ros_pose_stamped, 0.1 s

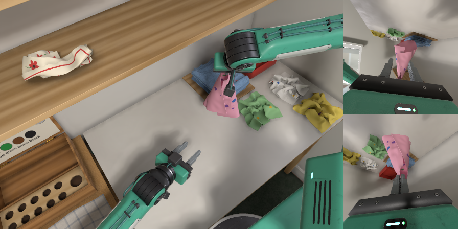R 530 -146 380, 42 -32 -85, 61 79 0, 3. L 437 69 210, 30 -90 -31, 95 32 0, 44. Base. Camera 134 279 938, 52 -26 -81, -53 -84 -7
right_pose: {position: {x: 0.5296, y: -0.1463, z: 0.3804}, orientation: {x: 0.308, y: 0.910, z: -0.088, w: 0.262}}
right_gripper: {position: 0.0026}
left_pose: {position: {x: 0.4369, y: 0.0688, z: 0.2105}, orientation: {x: 0.472, y: 0.655, z: -0.345, w: 0.478}}
left_gripper: {position: 0.0437}
base: {forward: 0.0000, left: 0.0000, turn_left: 0.000}

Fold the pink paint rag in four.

right_pose: {position: {x: 0.5295, y: -0.1460, z: 0.3806}, orientation: {x: 0.309, y: 0.910, z: -0.088, w: 0.262}}
right_gripper: {position: 0.0001}
left_pose: {position: {x: 0.4398, y: 0.0433, z: 0.2111}, orientation: {x: 0.427, y: 0.683, z: -0.315, w: 0.502}}
base: {forward: 0.0001, left: 0.0001, turn_left: 0.000}
